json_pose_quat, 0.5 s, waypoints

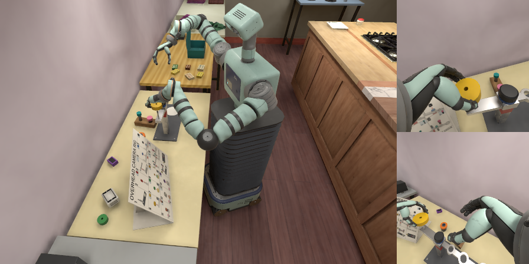R 416 -223 1222, 15 56 -82, 97 -26 0, 55, tips 13 6 104, 17 73 106, 4 73 106. L 498 -51 1078, -7 -49 -87, -99 14 0, 53, tips 13 -7 104, 18 -73 105, 3 -72 105. Base. Camera 540 883 1762, -20 -68 -70, -96 29 -1
{"right": {"position": [0.416, -0.223, 1.222], "rotation": [0.184, -0.756, -0.581, -0.240], "gripper": 0.055, "thumb": [0.013, 0.006, 0.104], "index": [0.017, 0.073, 0.106], "middle": [0.004, 0.073, 0.106]}, "left": {"position": [0.498, -0.051, 1.078], "rotation": [0.190, 0.636, -0.729, 0.167], "gripper": 0.053, "thumb": [0.013, -0.007, 0.104], "index": [0.018, -0.073, 0.105], "middle": [0.003, -0.072, 0.105]}, "base": [0.000, 0.000, 0.000]}

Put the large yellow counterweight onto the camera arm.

{"right": {"thumb": [0.013, 0.005, 0.105]}, "left": {"position": [0.498, -0.050, 1.050], "rotation": [0.185, 0.637, -0.731, 0.160], "gripper": 0.038, "thumb": [0.014, -0.026, 0.102], "index": [0.017, -0.060, 0.104], "middle": [0.004, -0.066, 0.104]}}
